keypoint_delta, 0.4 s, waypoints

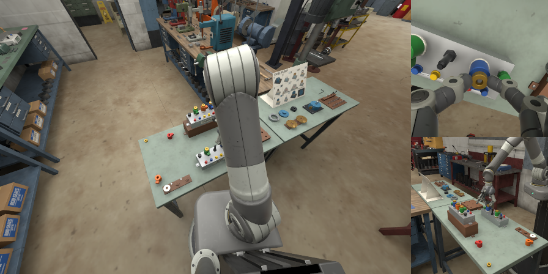R 119 736 512, 0 100 0, 70 0 71, 20, tips 0 -23 175, 30 102 173, 0 20 178, -30 102 173. Base. Camera 867, 0 81 59, 100 0 0

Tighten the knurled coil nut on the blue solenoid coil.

R500500500502500530498500470t500512496i500493503m500484493r500497502 B500500500
